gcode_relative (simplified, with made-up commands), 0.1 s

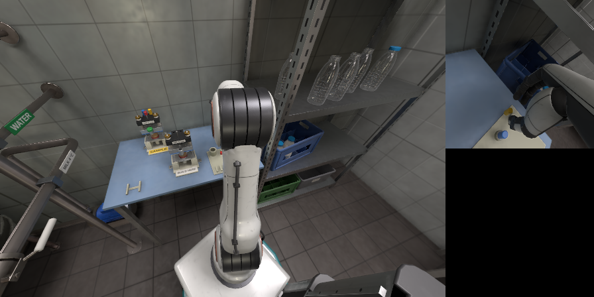R 473 -419 896, 0 1 -100, -6 -100 -1, 39, tips 21 36 176, 34 97 178, 9 96 177, -14 57 94, -30 56 85. Base. Camera 3 102 1461, 54 -46 -70, -65 -76 0

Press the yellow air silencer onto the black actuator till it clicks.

G91 G1 X-0.2 Y-0.9 Z-6.1 A-0.1 B0.1 C-0.2 S38.7
